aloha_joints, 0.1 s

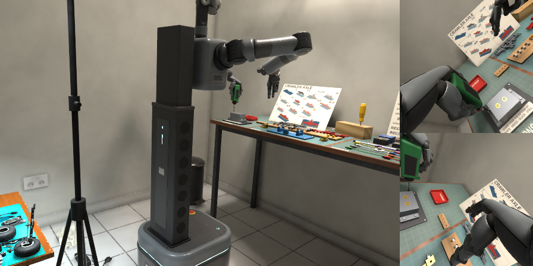R joints 87 68 -94 119 60 -43 57, 581 -76 996, 0 1 -100, 87 49 1, 96, tips 17 -12 122, 29 106 123, 6 107 125, -13 41 66. L joints 71 83 -73 117 -117 51 -128, 535 172 979, 6 -1 -100, -98 18 -6, 35, tips 15 -18 123, 26 -70 124, 6 -70 125, -16 -87 121. Torso joints 662. Base. Camera -980 -1182 1135, 65 73 -21, 75 -66 5
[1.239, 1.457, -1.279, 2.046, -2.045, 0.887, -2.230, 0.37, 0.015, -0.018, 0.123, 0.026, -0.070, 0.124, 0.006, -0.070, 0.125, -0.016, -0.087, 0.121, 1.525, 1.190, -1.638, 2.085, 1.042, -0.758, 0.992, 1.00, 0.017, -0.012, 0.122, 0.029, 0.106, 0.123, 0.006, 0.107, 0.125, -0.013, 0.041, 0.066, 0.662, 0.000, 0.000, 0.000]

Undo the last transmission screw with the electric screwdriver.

[1.242, 1.460, -1.276, 2.049, -2.038, 0.893, -2.230, 0.22, 0.022, -0.055, 0.111, 0.024, -0.046, 0.116, 0.006, -0.055, 0.119, -0.016, -0.087, 0.121, 1.526, 1.190, -1.637, 2.084, 1.042, -0.758, 0.992, 0.89, 0.017, 0.000, 0.124, 0.028, 0.098, 0.125, 0.006, 0.099, 0.125, -0.013, 0.041, 0.066, 0.662, 0.000, 0.000, 0.000]
